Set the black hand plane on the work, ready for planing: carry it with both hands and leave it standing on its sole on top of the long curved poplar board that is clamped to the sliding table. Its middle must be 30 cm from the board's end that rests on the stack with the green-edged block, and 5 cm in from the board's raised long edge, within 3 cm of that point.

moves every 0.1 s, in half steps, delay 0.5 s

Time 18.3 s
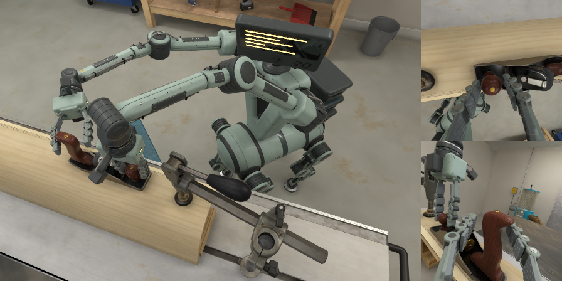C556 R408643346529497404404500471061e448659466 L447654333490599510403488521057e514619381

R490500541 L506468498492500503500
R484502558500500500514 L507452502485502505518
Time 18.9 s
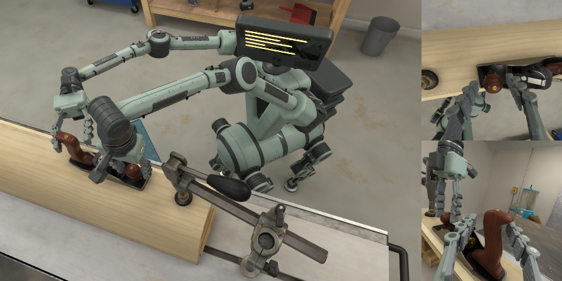C556 R407643353529496404404500471061e446660471 L448648332488599506403487522057e515618381

R485502545 L507462502
R490500533 L504474501
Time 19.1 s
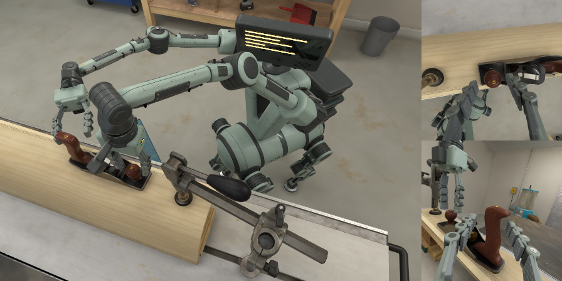C556 R405643358529497404404500471061e445660478 L449643333487599500404487523057e516616384

R494500519e499496511 L502486499
Re502494506
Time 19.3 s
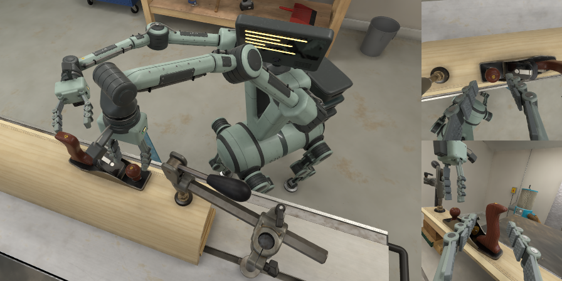C556 R403644367529497404404500471075e444661484 L450636334484598494404485524069e518614387

hold
L501500502
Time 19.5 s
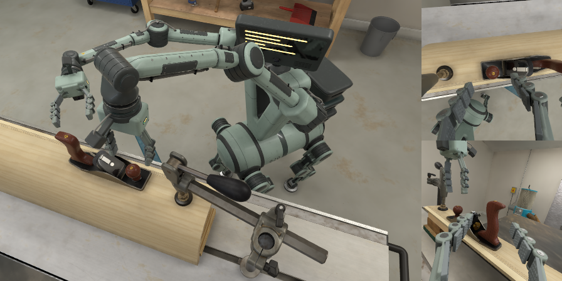C556 R401644372529497404404500471075e444661488 L451632334484598493404486524075e518613385

R498502501
hold
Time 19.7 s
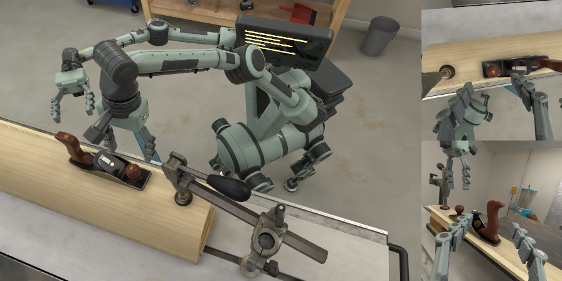C556 R401644373529497404404500471075e444661489 L451631334484598493404486524075e519613384

hold
hold
